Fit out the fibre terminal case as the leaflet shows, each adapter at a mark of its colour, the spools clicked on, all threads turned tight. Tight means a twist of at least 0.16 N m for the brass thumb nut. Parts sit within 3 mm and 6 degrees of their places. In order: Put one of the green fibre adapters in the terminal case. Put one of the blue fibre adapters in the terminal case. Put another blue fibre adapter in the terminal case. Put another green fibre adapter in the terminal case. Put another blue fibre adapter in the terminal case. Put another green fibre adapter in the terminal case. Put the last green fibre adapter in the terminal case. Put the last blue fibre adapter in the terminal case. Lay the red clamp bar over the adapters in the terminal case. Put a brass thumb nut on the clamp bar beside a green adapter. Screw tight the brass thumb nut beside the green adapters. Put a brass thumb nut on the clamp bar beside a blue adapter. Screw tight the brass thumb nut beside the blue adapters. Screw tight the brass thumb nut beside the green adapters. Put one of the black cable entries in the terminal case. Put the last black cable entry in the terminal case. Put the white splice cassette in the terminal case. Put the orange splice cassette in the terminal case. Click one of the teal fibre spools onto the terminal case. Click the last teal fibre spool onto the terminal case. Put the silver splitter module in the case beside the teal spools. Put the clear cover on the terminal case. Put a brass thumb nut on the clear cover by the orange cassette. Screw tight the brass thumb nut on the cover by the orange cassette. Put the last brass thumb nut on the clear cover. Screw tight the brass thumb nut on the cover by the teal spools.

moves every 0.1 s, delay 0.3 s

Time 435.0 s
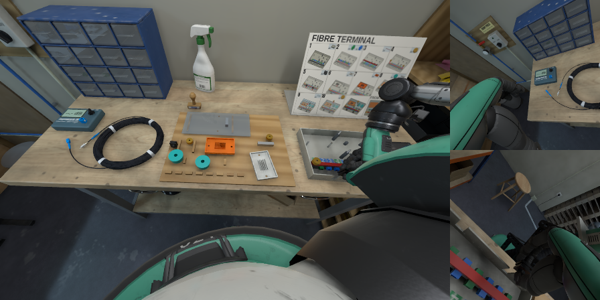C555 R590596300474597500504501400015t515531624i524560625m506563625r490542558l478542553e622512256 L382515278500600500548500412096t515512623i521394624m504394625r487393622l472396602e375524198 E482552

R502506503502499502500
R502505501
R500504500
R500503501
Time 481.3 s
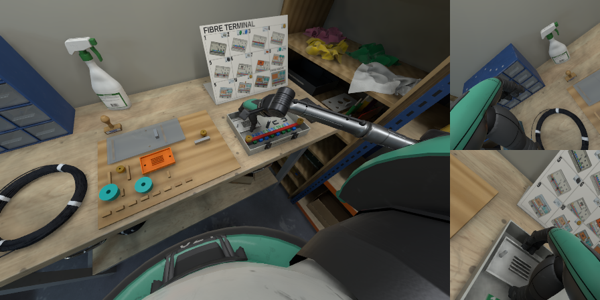C555 R522608362498599512459488590063t514507624i524585626m506585625r490543556l478542551e605559288 L382515278500600500548500412096t515512623i521394624m504394625r487393622l472396602e375524198 E482552

Rt500499500i500501500m500501500
R501500499i500501500m500501500
Rt500498500i500502500m500502500
R500495499t500497500i500502500m500502500
R500488498t500496500i500502500m500503500
R500476499t500496500i500504500m500505500r500498503l500499503
R500466500t500498500i500503500m500504500r500499503
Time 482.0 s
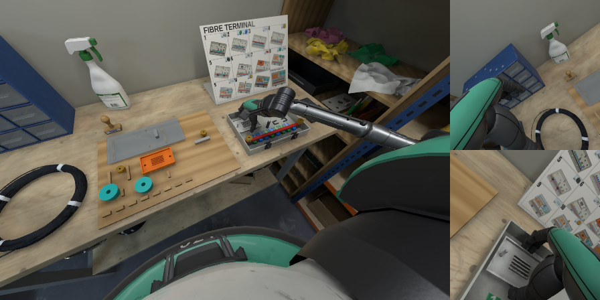C555 R522608362499599512459489590067t515506624i524588626m506587626r490543556l478542551e606559288 L382515278500600500548500412096t515512623i521394624m504394625r487393622l472396602e375524198 E482552

R493457499499500501500m500502500r500498506l501498506
R483454496497500503500l500499504
R467466492494500505500r500500504l500500503e481507520
R455482488492500507500r500500502l500500502
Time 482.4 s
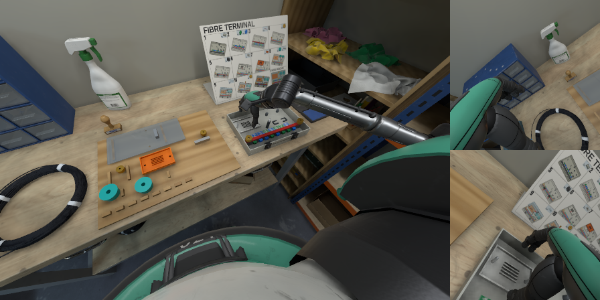C555 R522597362498599512459488590075t515502624i524592626m506592626r490542559l478541553e606556289 L382515278500600500548500412096t515512623i521394624m504394625r487393622l472396602e375524198 E482552

R448494485491500507500r500500502
R447499483491500506500
R446500481493500505500r500500502l501500501
R447500478494499504500r500499501
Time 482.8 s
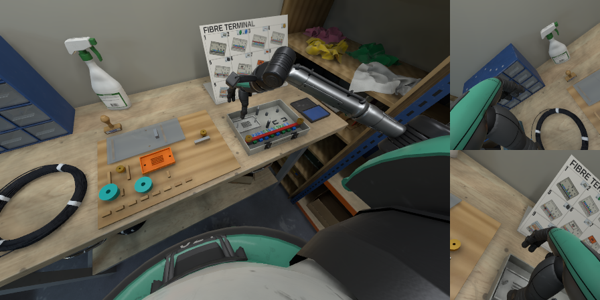C555 R507586357490599503460493591075t515502624i524592626m506592626r490541564l478540558e599558296 L382515278500600500548500412096t515512623i521394624m504394625r487393622l472396602e375524198 E482552

R448499476495498502500r500499501
R449500474495498501500l500499501e458508514
R450500472496498500500e457505513
R452500469498498498500
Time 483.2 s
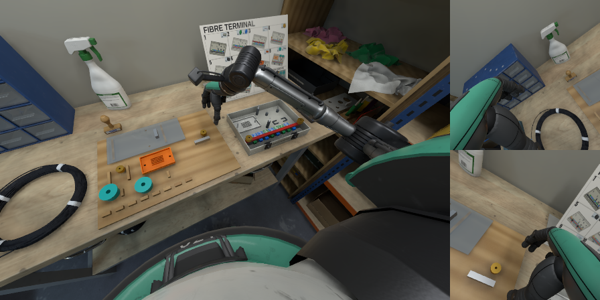C555 R485586348484598492459501591075t515502624i524592626m506592626r490541565l479540559e582567303 L382515278500600500548500412096t515512623i521394624m504394625r487393622l472396602e375524198 E482552

R453499467500497497500
R454499465501498495500
R455499461504498494500
R457502460507498493500e451487505
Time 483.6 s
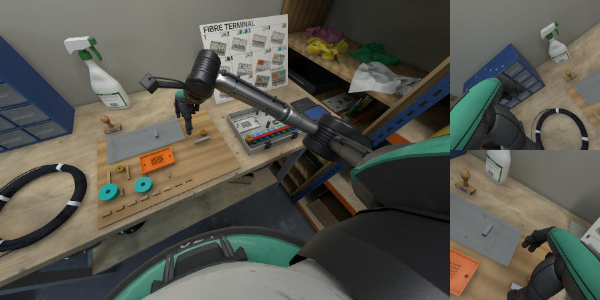C555 R464586335486598487456505590075t515502624i524592626m506592626r490540566l478539560e564569308 L382515278500600500548500412096t515512623i521394624m504394625r487393622l472396602e375524198 E482552

R466516466508499492500e462486504
R477530475508500493500e474495498
R488536486505500497500
R496532494
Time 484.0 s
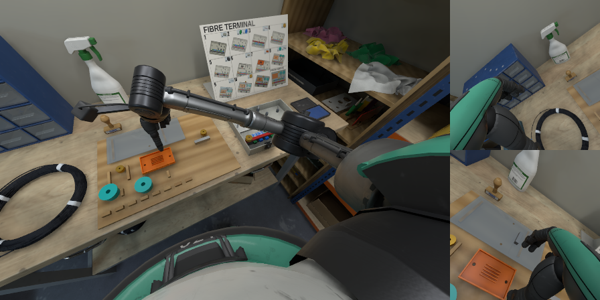C555 R447586319495600494454503589075t515502624i524592626m506592626r490540566l478539560e543568310 L382515278500600500548500412096t515512623i521394624m504394625r487393622l472396602e375524198 E482552

R501520499500500500500
R501507500
hold
hold
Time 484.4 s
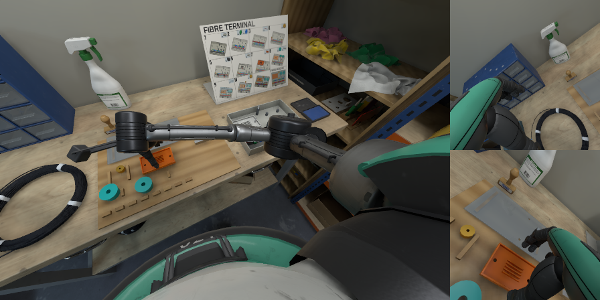C555 R442599314500600500455500589075t515502624i524592626m506592626r490540566l478539560e537568308 L382515278500600500548500412096t515512623i521394624m504394625r487393622l472396602e375524198 E482552

R500506499500501500500
R500513499
R500516499500501500500
R500513500
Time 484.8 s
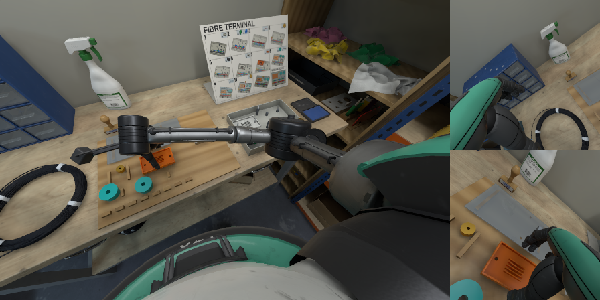C555 R442601314500600500455500589075t515502624i524592626m506592626r490540566l478539560e537569308 L382515278500600500548500412096t515512623i521394624m504394625r487393622l472396602e375524198 E482552

hold
R500502500
hold
Rt500505500i500496500m500495500
